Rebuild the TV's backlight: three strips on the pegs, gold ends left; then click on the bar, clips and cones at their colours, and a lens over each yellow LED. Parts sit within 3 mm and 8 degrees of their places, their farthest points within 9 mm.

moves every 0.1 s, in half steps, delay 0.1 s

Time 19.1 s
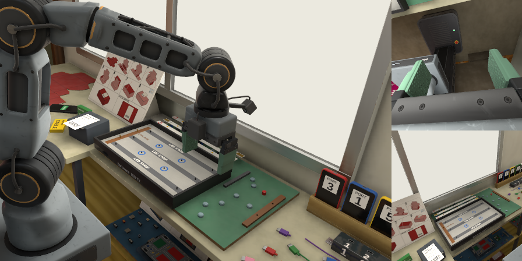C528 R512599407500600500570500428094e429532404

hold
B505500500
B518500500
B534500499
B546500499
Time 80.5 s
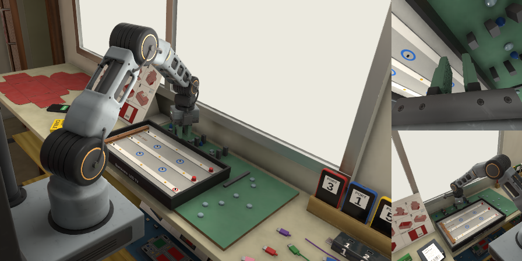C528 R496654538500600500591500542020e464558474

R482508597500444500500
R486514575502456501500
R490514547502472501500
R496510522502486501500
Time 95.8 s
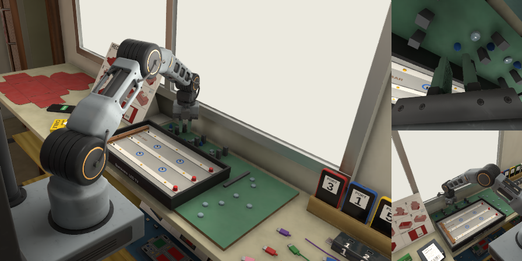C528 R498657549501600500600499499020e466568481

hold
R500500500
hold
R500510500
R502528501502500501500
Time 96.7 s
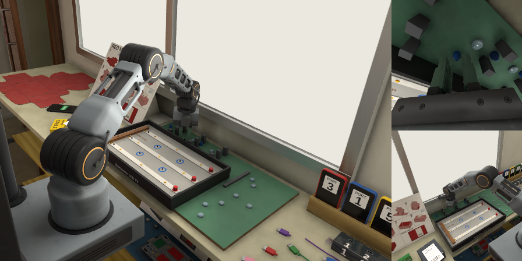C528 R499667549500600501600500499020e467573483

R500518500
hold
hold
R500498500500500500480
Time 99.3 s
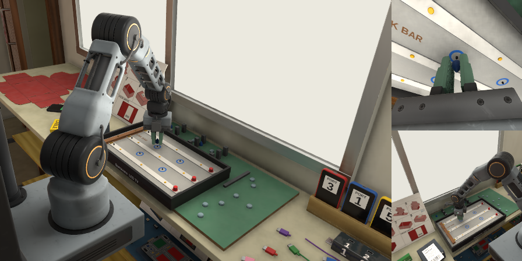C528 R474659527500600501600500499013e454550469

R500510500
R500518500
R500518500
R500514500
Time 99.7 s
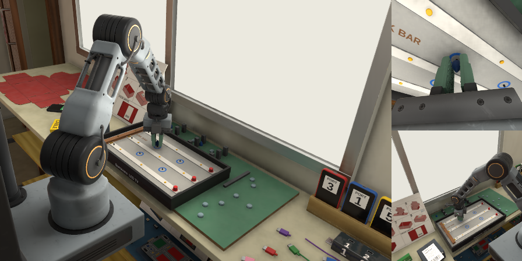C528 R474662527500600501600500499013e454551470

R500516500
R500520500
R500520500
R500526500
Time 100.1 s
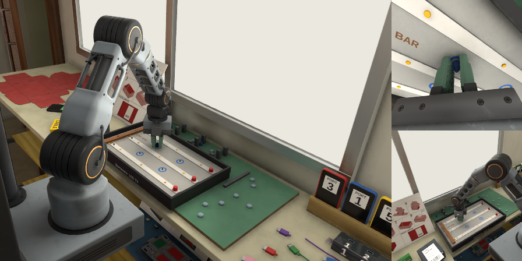C528 R474663527500600501600500499013e454552471

hold
R500522500498500501510
R500510500498500501507
R500502500
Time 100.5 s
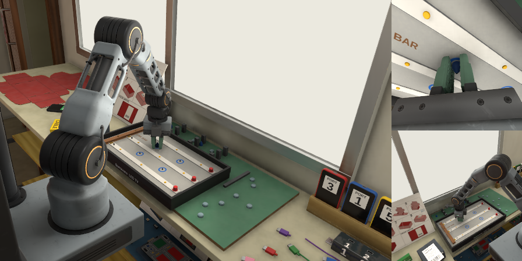C528 R474664527500600500600500499014e455552471

R500500500
R500498500
hold
hold
hold
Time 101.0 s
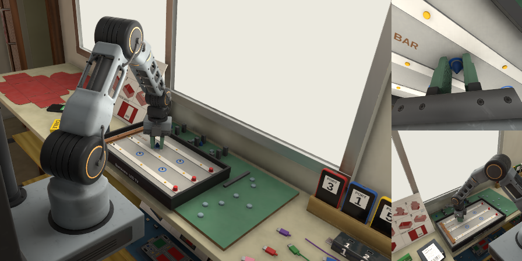C528 R474664527500600500600500499021e455552471

hold
R501482502
R502466507502502501500
R503458526504512499500
R505460547506522500500
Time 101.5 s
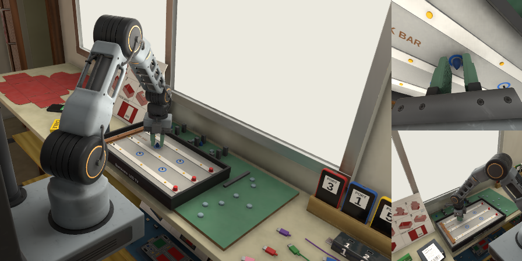C528 R474659528500600501600500498021e454550469

R507470567507530498500
R509482574509534498500
R511490576509534498500
R511494576509534498500
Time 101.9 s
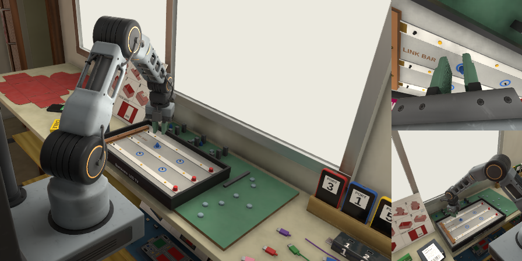C528 R476653542502600506597500476021e454554474

R509498576509534497500
R509500576510534495500
R509502576510534495500
R509504576507534496500
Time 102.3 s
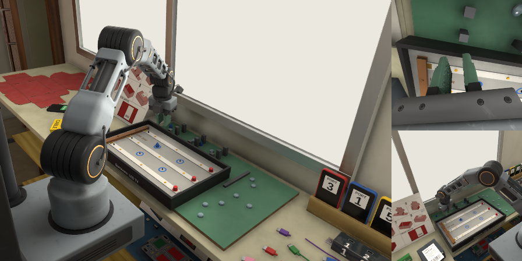C528 R478653558507599512588500452021e454563482

R509506576507534496500
R510508572508532494500
R508512557506526493500
R504514537505518497500
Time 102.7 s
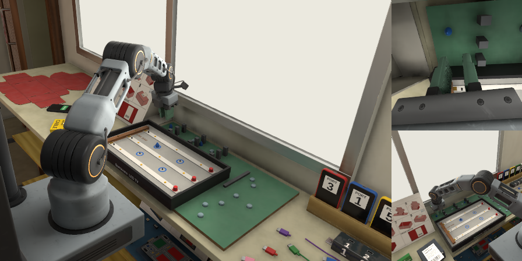C528 R480654573513598514574500433021e454576490

R501510519502508499500
hold
hold
hold
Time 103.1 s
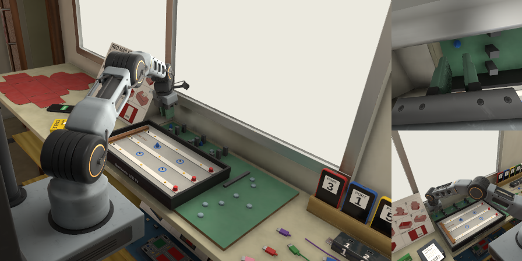C528 R480656577515598515570500429021e454579491

hold
hold
R502500499
hold
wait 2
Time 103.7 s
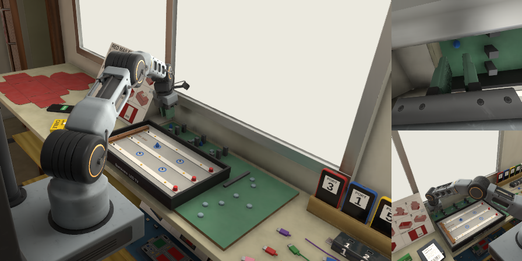C528 R480656577515598515570500429021e454579491

R503520503
R507540506
R508554509
R508554509
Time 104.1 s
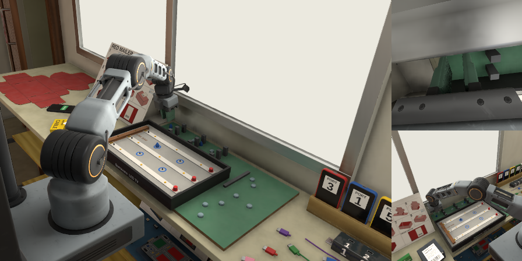C528 R481662577515598514570500429021e455584493

R507544506
R505528504
R502512501
hold
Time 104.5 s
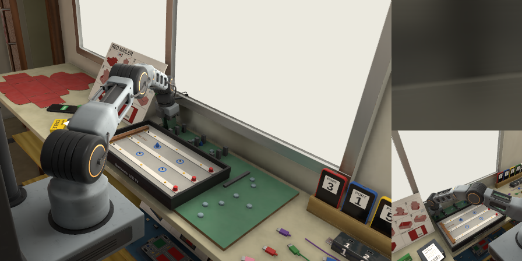C528 R482670579515598515570500429021e455590494

hold
R500498500501502498479
hold
R500500500500500500500
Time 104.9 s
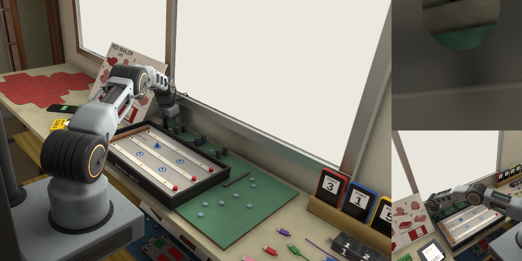C528 R482670578516598515570500428021e455589494

R500500500
R500500500
hold
hold
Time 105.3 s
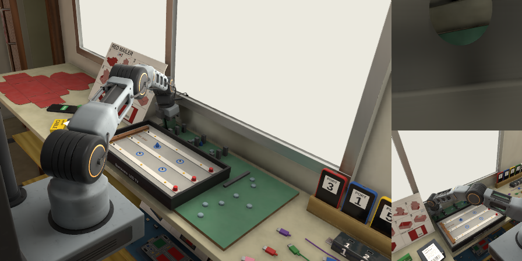C528 R482670579515598515570500428013e455590494

hold
R499482498
R500462492
R505446470
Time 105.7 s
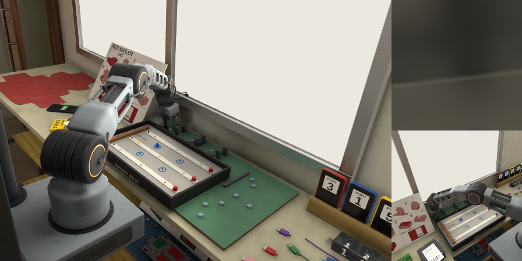C528 R482666578515598515570500429013e455586494

R510444445
R515454423499500502500
R517468407
R517484401497500503500
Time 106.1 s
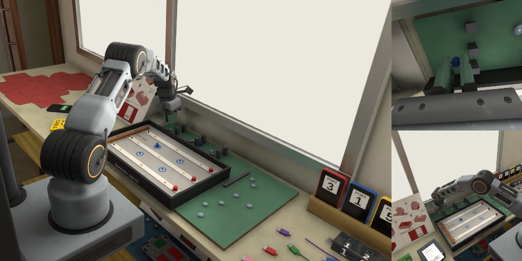C528 R485657563515598515570501429013e456567484

R518492399
R518498397
R518500397498500501500
R518500397496500501500
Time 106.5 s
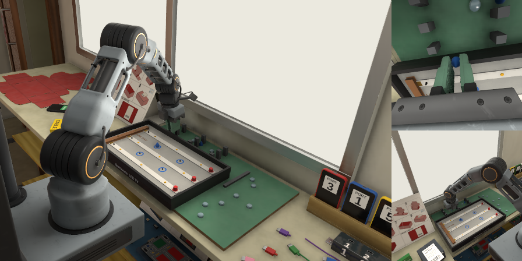C528 R488655545514598514570501429013e457557475

R518500397
R518502399498500501500
R520502399497500503500
R519506401
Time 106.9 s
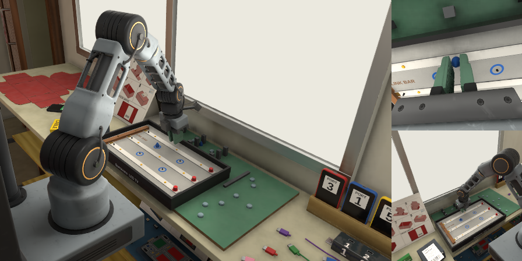C528 R492655520512598513570500429013e458546461

R518508403
R512512424
R508514452
R504512478498500501500
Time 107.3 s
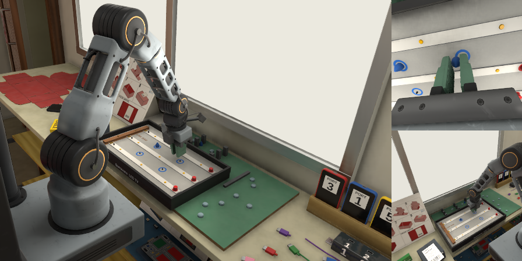C528 R495658504512599512570500429013e459542454

hold
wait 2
R500500500
hold
R500508500
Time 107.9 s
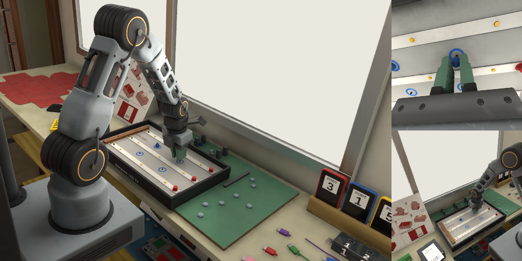C528 R495658503511599511570500429013e460542454

R500516500
R502518501
R502514501
R500516500
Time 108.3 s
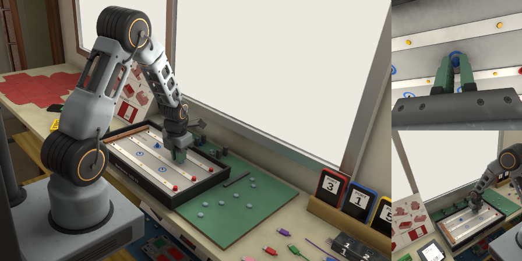C528 R495662504511599511570500429013e461544456

R500520500
R502520501
R502524501
hold
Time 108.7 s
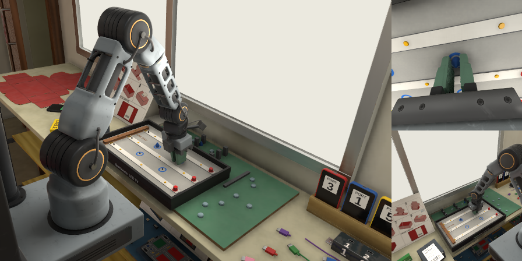C528 R495663503512599512570500429013e462544457

R502520501498500501510
R502510501498500501507
R500500500
hold
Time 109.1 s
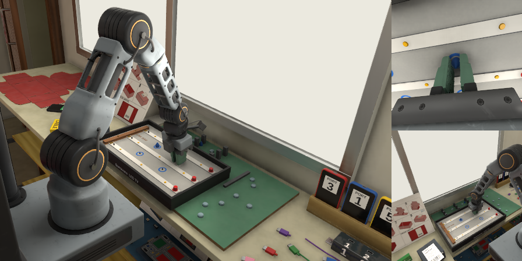C528 R495663503512599511570500429013e462544457

R500498500
hold
hold
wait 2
R500486500
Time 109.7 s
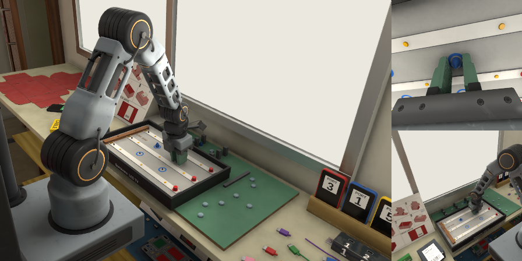C528 R495663504511599511570500429021e462544457

R501470502500502500503
R514462517500508500500
R531464534498514501500
R549472554497520503500
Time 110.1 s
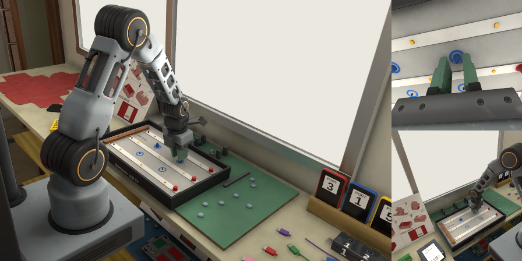C528 R497657506512599511568500426021e460543455

R557484567496524505500
R560494572496528505500
R564500573496528505500
R562504571498526506500
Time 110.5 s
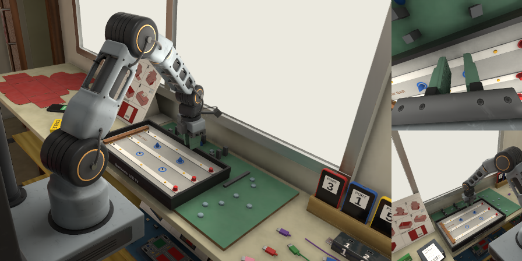C528 R509654520510599506553500415024e467552464

R557508567498524506500
R543514551499520504500
R528516533499512502500
R512510516
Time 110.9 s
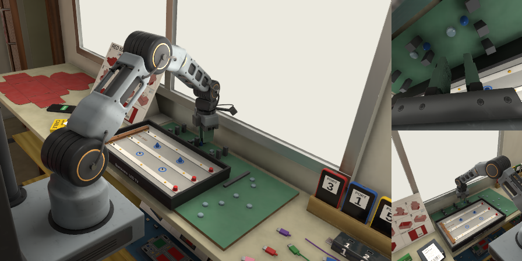C528 R520656532506600502539500408024e474563472

R505504506501502498500
R500500500
hold
R500502500
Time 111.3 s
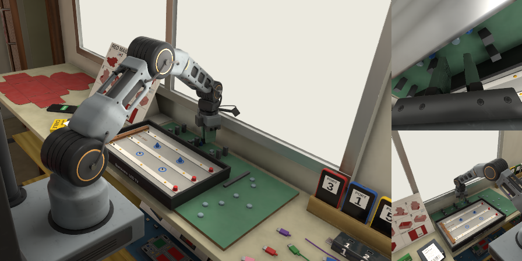C528 R521657533507600502537500407024e474564472

R502520501
R502540501502498501500
R504552501
R504554499
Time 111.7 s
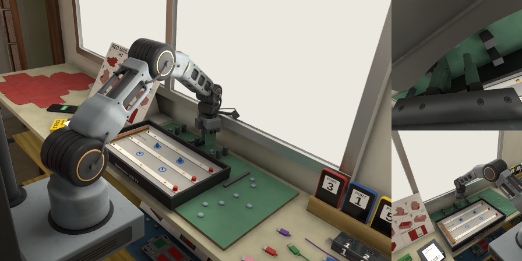C528 R521662533507600503538500408024e476567474

R504542501
R502528501
R500512500
hold
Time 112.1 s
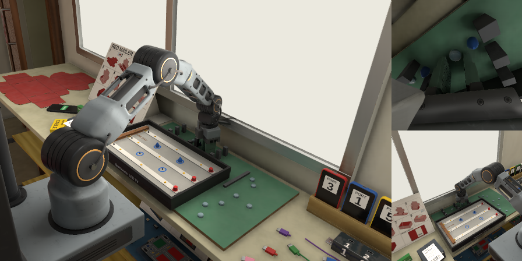C528 R522670533507600503538501408024e477571476

hold
R500500500500500500476
hold
hold
hold
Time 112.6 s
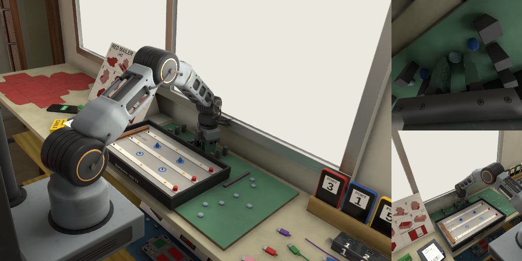C528 R522670533507600503538501408017e477571476

hold
hold
R498498499
R493494504
R485490510
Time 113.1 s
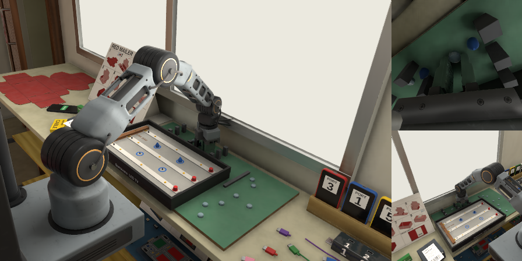C528 R521670534507600503538501408016e477571476

R480498513
R480506513500500500510
R487508509500500500508
hold
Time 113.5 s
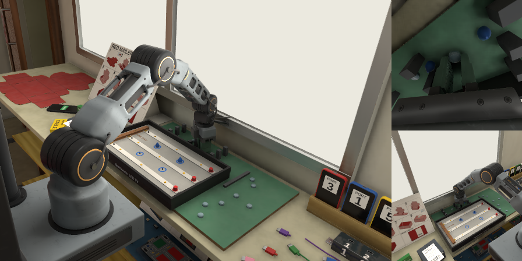C528 R517670536507600503538500407020e475571477

hold
hold
hold
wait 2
R498482499
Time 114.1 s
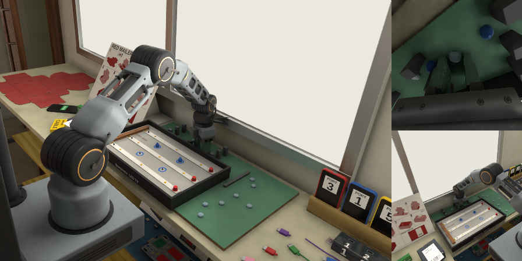C528 R517670536507600503538501407024e475571477

R497462497
R495442494500504500500
R496436493499510502540
R493452481499530504540
